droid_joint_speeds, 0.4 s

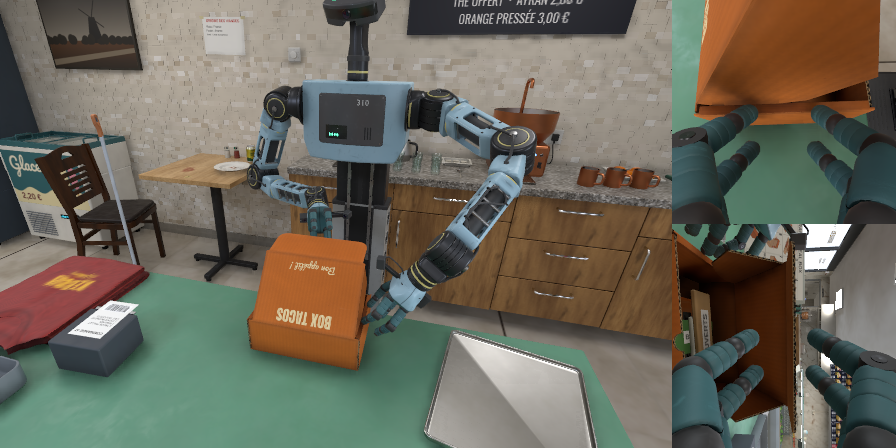R joints -10 27 -55 122 -72 -38 80, 402 9 987, 92 39 -6, 7 0 100, 39, tips 18 -28 131, 19 27 131, -19 28 131, -19 -27 131. L joints 75 47 -107 76 128 -46 6, 511 171 867, 3 -59 -81, -100 -1 -3, 43, tips 19 30 130, 19 -29 131, -19 -30 131, -19 30 131. Torso joints 772. Base. Camera 1120 253 1364, -88 -25 -41, -29 96 2

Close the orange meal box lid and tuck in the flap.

[0.72, -0.50, 0.27, 0.36, 2.20, -1.59, -1.03, 0.55, 0.000, 0.000, 0.000, 0.000, 0.000, 0.000, 0.000, -0.004, 0.000, 0.000, 0.000, 0.000, 0.00, 0.00, 0.00, 0.00, 0.00, 0.00, 0.00, 0.59, 0.000, 0.000, 0.000, 0.000, 0.000, 0.000, 0.000, 0.000, 0.000, 0.000, 0.000, 0.000, 0.000, 0.000, 0.000, 0.000]
